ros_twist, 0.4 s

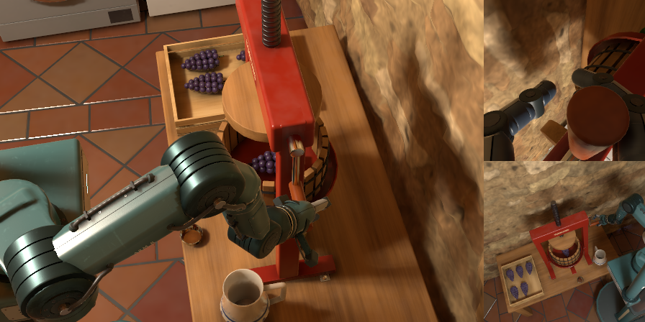R 552 73 1018, 59 46 -66, -74 0 -67, 12, tips 0 -14 122, 10 12 123, -10 12 123. Camera 348 -553 2137, 6 56 -82, 98 -17 -4

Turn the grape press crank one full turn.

twist: {linear: {x: 0.157, y: 0.001, z: 0.089}, angular: {x: 0.06, y: -0.18, z: 0.05}}
gripper: {position: 0.012}
thumb: {thumb_x: 0.000, thumb_y: 0.000, thumb_z: 0.000}
index: {index_x: 0.000, index_y: 0.000, index_z: 0.000}
middle: {middle_x: 0.000, middle_y: 0.000, middle_z: 0.000}
